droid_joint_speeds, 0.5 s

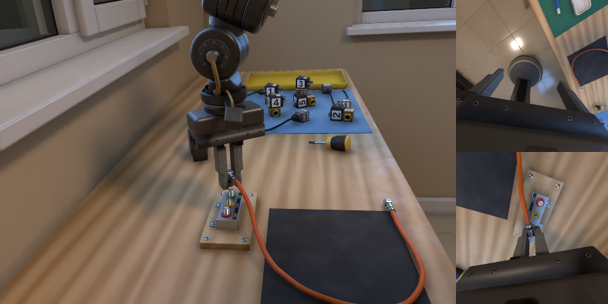R joints -56 135 10 89 -36 25 54, 506 -544 64, 0 0 -100, 97 -26 0, 12. L joints 144 -5 -126 99 -39 47 -162, 457 -4 306, 0 0 -100, 0 -100 0, 110. Torso joints 748. Camera 843 -66 370, -53 -75 -40, -80 60 -6

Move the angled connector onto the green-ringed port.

[-0.04, 0.00, 0.01, -0.01, 0.02, -0.02, 0.00, 1.00, 0.00, 0.00, 0.00, 0.00, 0.00, 0.00, 0.00, 0.00, 0.000]
